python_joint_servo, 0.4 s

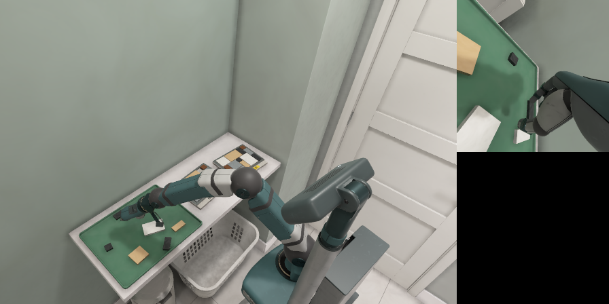R joints -35 34 93 8 -38, 614 370 68, 40 -18 -90, 44 90 2, 23, tips 15 21 124, 15 73 125, 6 43 74. Torso joints 594. Base. Camera -173 604 1109, 55 -52 -65, -64 -76 7
arm.servo_j([-0.602, 0.602, 1.625, 0.131, -0.668])
arm.gripper.move(0.023)
arm.move_thumb(0.015, 0.021, 0.124)
arm.move_index(0.015, 0.073, 0.125)
arm.move_middle(0.006, 0.043, 0.074)
torso.move(0.594)
base.move(0.000, 0.000, 0.000)

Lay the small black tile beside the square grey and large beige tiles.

arm.servo_j([-0.745, 0.721, 1.485, 0.105, -0.794])
arm.move_middle(0.006, 0.043, 0.075)
